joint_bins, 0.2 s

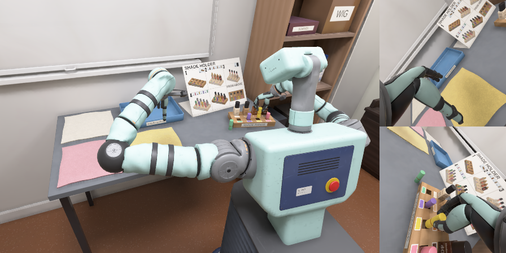R joints 63 57 -24 99 104 -93 20, 600 -200 99, 0 0 -100, 65 76 0, 13, tips 12 26 105, 18 51 105, 3 52 105. L joints 7 95 41 125 119 -100 71, 451 364 231, 0 0 -100, -100 0 0, 81, tips 13 10 103, 18 -89 104, 3 -89 105. Torso joints 119. Base. Camera -341 476 707, 79 -23 -56, -25 -97 4

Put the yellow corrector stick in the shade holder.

127 128 128 128 127 129 127 0 128 128 128 128 128 128 128 128 128 128 128 128 128 128 128 128 255 128 128 128 128 128 128 128 128 128 128 128 128 128
